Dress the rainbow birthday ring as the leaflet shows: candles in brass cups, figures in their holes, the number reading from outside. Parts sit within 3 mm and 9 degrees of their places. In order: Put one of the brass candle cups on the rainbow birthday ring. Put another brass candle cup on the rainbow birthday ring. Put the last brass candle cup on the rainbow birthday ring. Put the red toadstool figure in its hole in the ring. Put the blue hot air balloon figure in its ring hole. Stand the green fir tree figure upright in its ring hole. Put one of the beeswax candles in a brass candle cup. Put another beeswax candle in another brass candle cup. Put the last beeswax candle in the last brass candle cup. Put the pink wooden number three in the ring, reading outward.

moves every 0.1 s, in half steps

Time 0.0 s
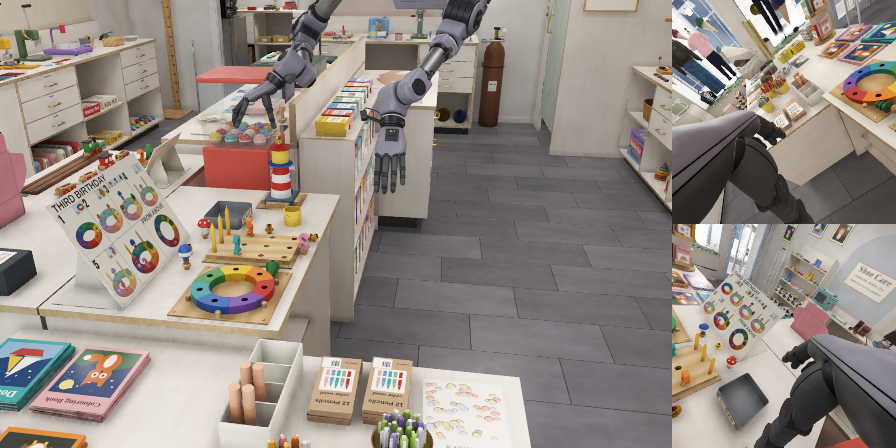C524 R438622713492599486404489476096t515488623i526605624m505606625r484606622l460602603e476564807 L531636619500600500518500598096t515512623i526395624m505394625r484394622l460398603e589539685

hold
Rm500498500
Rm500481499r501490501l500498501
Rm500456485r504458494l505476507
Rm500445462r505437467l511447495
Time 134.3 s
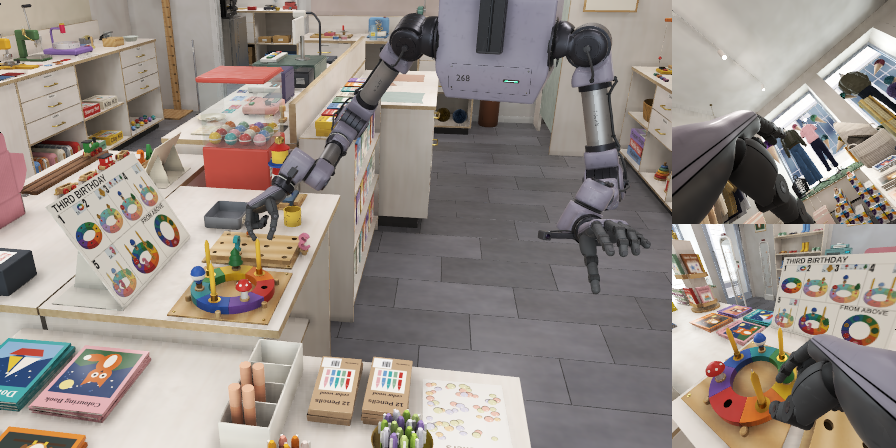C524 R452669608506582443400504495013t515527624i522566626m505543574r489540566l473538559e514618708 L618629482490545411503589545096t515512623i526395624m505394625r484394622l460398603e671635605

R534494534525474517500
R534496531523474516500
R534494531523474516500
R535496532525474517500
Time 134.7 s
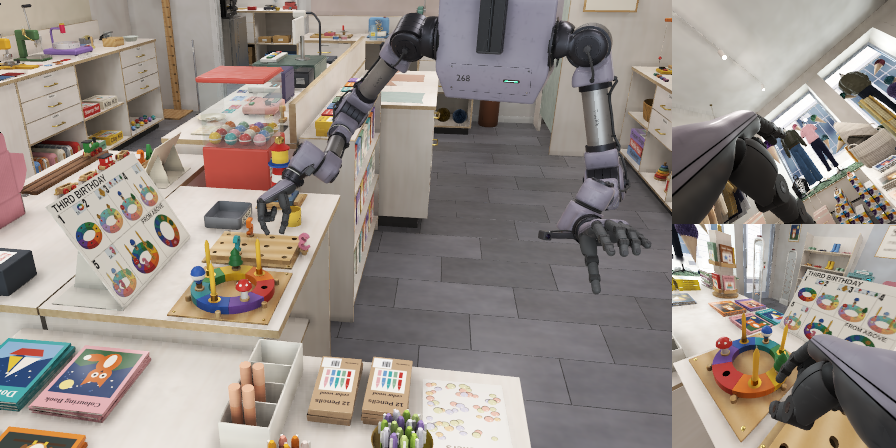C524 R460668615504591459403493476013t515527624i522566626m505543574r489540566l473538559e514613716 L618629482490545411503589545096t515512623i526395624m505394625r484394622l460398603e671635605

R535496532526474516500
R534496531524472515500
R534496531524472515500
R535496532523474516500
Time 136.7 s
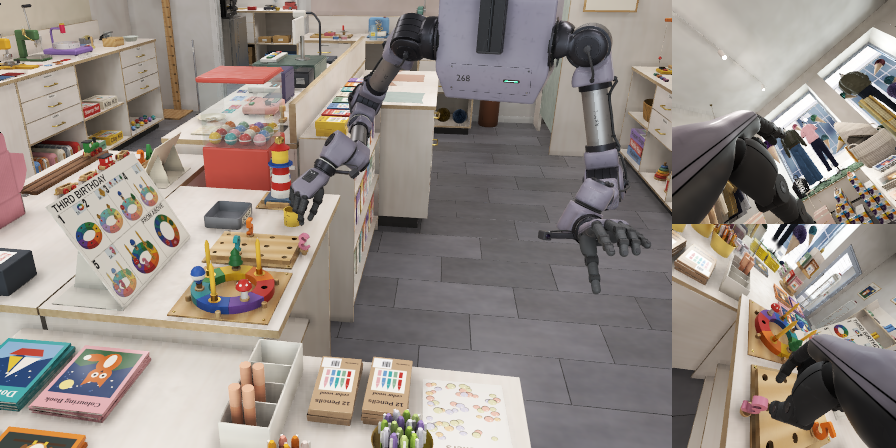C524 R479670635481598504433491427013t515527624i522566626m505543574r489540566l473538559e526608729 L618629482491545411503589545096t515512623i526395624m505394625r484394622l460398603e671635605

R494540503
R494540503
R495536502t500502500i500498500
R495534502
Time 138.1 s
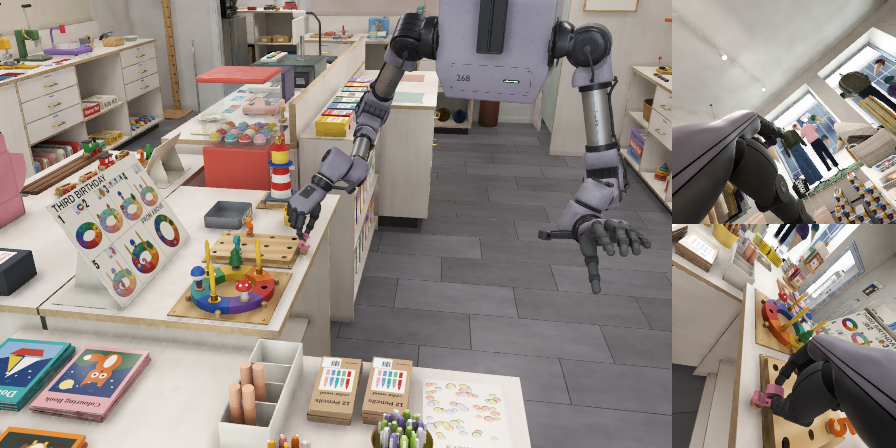C524 R477681636482598505433491427005t515531624i522560625m505543574r489540566l473538559e532614725 L618629482491545411503589545096t515512623i526395624m505394625r484394622l460398603e671635605

Rt500503501i500497501
Rt500504500i499494500
Rt500505500i499494500
Rt501503499i500497499m500500499r500500499
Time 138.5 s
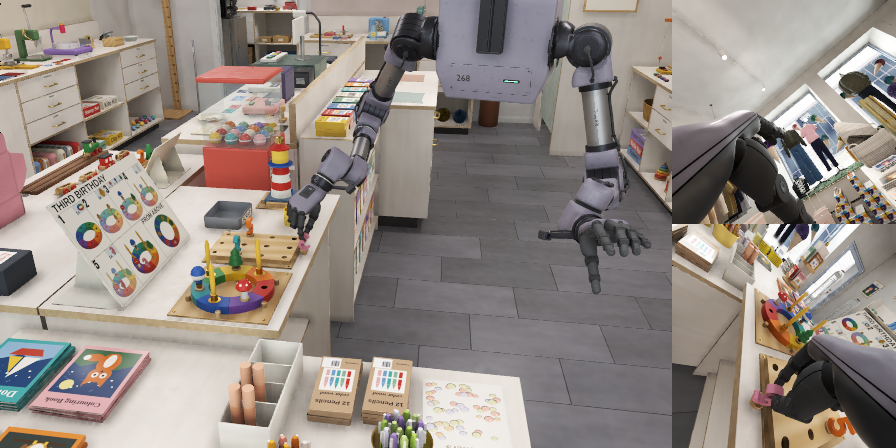C524 R477681636482598505433491427002t515533625i521557627m505543575r489540567l473538559e532614725 L618629482491545411503589545096t515512623i526395624m505394625r484394622l460398603e671635605

Rt501507498i499493497m500500498r500500498l500500499
R500496500t501509497i499492496m500500497r500500497l500500497
R501478498i499491497m500500497r500500497
R500458496500502500500m500500497r500500497l500500498
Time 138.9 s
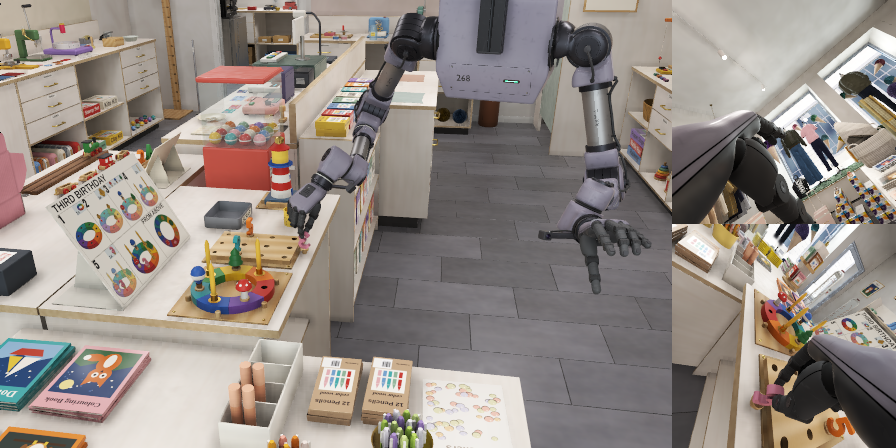C524 R477679636482598505432491427000t514535624i521556626m505543572r489540564l473538557e531613726 L618629482491545411503589545096t515512623i526395624m505394625r484394622l460398603e671635605

R492448480500512500500t502508498m500500497r500500497l500500498
R484448462500524500500m500500497r500500497l500500498
R480458442500532500500
R477470436500538500500t503508498m500500497r500501498l500501498
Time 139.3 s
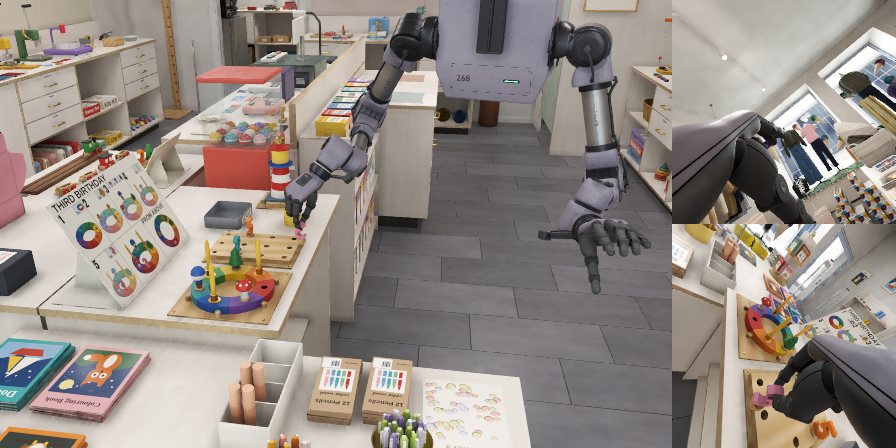C524 R474669630483598507423491437000t514535624i521556626m505544568r489540560l473538555e530619718 L618629482491545411503589545096t515512623i526395624m505394625r484394622l460398603e671635605

R476480433500540500500
R477484432502540501500
R476488433502540501500m500501498r500501498l500501499
R477494432502540501500
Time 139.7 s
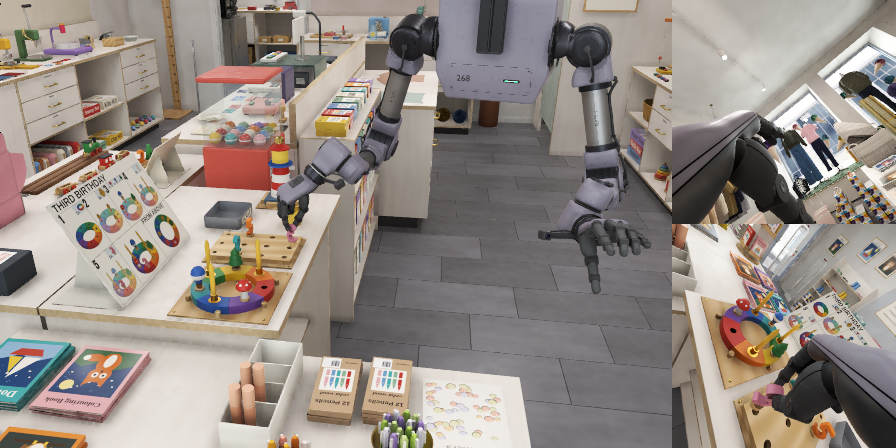C524 R469666616486598512408491462000t514534624i521556626m505544566r488541558l473539553e536634691 L618629482491545411503589545096t515512623i526395624m505394625r484394622l460398603e670635605

R476498433502540501500
R476500433500540500500
R476500433500540500500
R476500433500540500500
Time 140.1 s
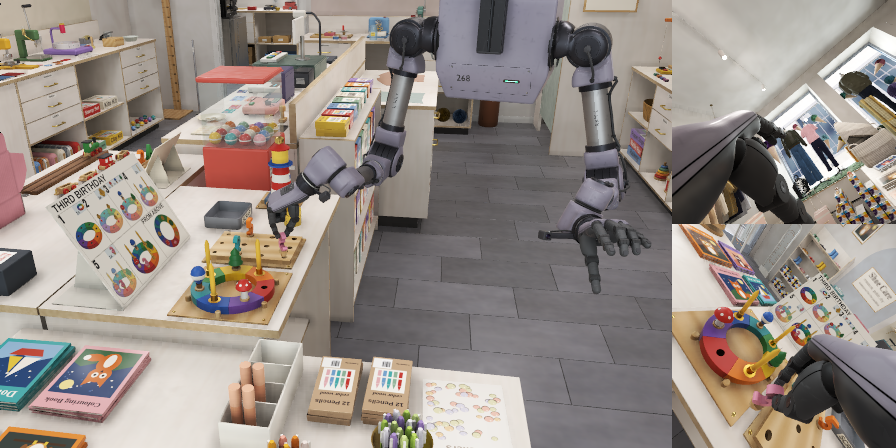C524 R464666603490598515401492490001t514534624i521556626m505545564r488542557l472539552e536637665 L618629482491545411503589545096t515512623i526395624m505394625r484394622l460398603e670635605

R476498433502540501500
R477498436502540501500
R475500435499540502500
R475502435499538502500
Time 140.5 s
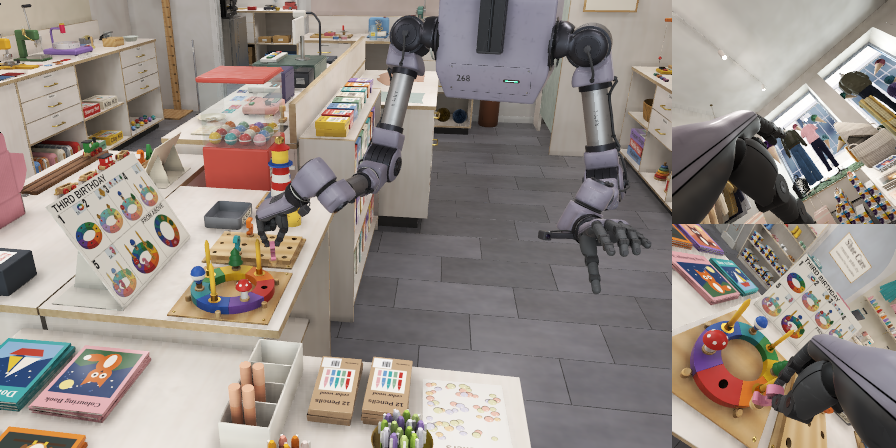C524 R459665589495598518402492519001t514534624i521556626m505545564r488542557l472539552e532631642 L618629482491545411503589545096t515512623i526395624m505394625r484394622l460398603e670635605

R478508439500536500500
R481516450500530500500
R487530469500520500500
R495536488
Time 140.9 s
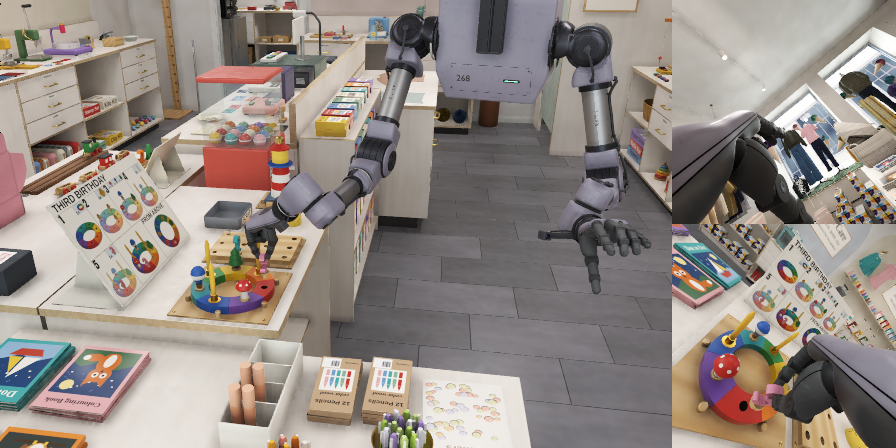C524 R454669578499598519409492540001t514534624i521556626m505545564r488542557l472539552e526622626 L618629482491545411503589545096t515512623i526395624m505394625r484394622l460398603e670635605

R501526498500502500500
hold
hold
hold
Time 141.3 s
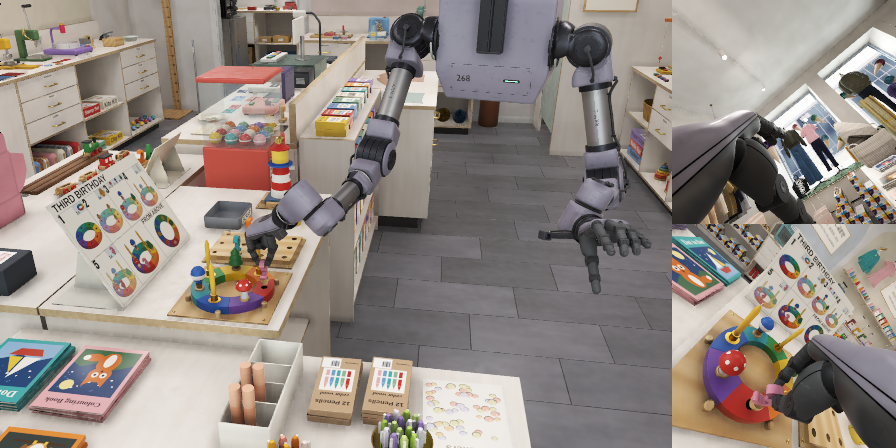C524 R455672578499598519409491541001t514534624i521556626m505545564r488542557l472539552e526621625 L618629482491545411503589545096t515512623i526395624m505394625r484394622l460398603e671635605

R500504500499500502500
R500506500
R502506501501500503500
R502504501500500504500
